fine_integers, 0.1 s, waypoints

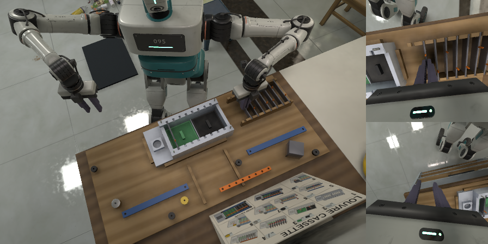R 391 -269 151, 0 0 -100, -13 99 0, 40. L 281 368 51, -1 0 -100, -49 87 1, 4. Base. Camera 843 216 1006, -43 -11 -89, -10 99 -7
39102,-26941,15079,2035,-31336,38,3989,28120,36762,5105,7870,-30296,-55,435,0,0,0

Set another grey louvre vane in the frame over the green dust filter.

39104,-26938,15080,2198,-31372,53,3989,28244,36695,8148,7715,-30329,-50,34,9,-1,-1
